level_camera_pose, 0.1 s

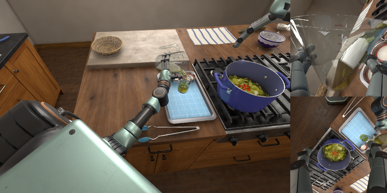R 349 234 373, 0 100 0, -78 0 63, 126, tips 0 -75 146, 12 74 147, -12 74 147. L 139 489 638, 30 -6 95, 43 90 -8, 108, tips 0 63 146, 12 -62 147, -12 -61 147. Camera 644, 0 77 64, 100 0 0
R587559343500600500422500563126t500500500i500500500m500500500 L535622410530494595543590492108t500500500i500500500m500500500

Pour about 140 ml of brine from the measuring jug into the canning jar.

R587558343500600500422500563126 L535623409530495595544589491092t500473502i500520502m500519502
